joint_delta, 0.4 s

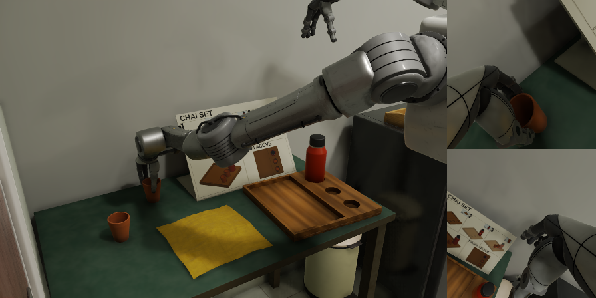R joints 97 39 -54 100 -111 103 -105, 566 14 548, 0 0 -100, 100 0 0, 104, tips 9 -10 133, 25 112 135, 7 113 135, -11 113 131. L joints 43 42 -36 44 63 -39 -7, 771 524 64, 0 1 -100, -100 7 0, 52, tips 13 -17 134, 25 -85 135, 6 -86 135, -11 -80 131. Torso joints 827. Base. Camera -417 830 722, 82 -40 -40, -45 -89 -2

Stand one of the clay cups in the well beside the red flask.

R500500500501500501501500 L482523506552500483505485t501479496i499514498m500510498r500501500
